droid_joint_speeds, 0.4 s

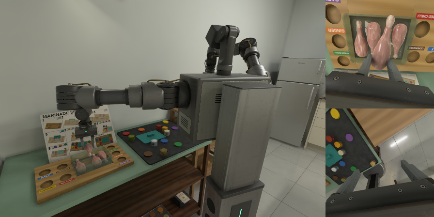R joints 133 25 -129 88 -75 39 145, 561 -279 1178, 0 0 -100, 0 -100 0, 110. L joints 90 84 -104 93 -75 0 109, 367 627 895, 0 0 -100, -18 98 0, 41. Torso joints 763. Base. Camera -564 490 1402, 90 -31 -30, -31 -95 3

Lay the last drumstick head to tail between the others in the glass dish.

[-0.01, 0.01, 0.00, 0.02, 0.01, -0.02, 0.01, 0.00, 0.05, 0.00, -0.16, -0.11, 0.11, 0.02, 0.19, 0.72, 0.008, 0.000, 0.000, 0.000]
